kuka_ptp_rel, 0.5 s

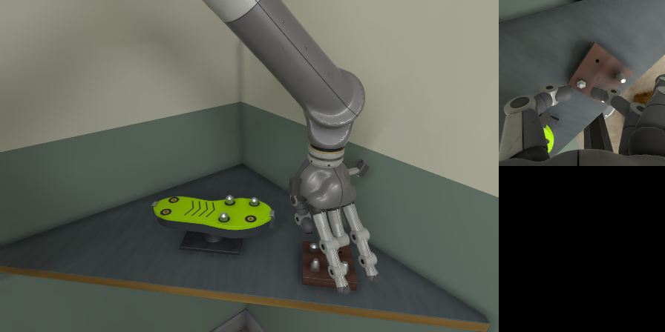R joints -28 59 -35 92 32 51 60, 651 31 52, 0 0 -100, -19 -98 0, 28, tips 0 -27 158, 30 125 157, 0 25 160, -30 125 157. Torso joints 876. Base. Camera 293 -289 461, 48 75 -47, 84 -54 -1

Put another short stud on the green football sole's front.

PTP_REL {A1 0.17, A2 0.51, A3 0.27, A4 -0.26, A5 0.31, A6 -0.34, A7 0.04}
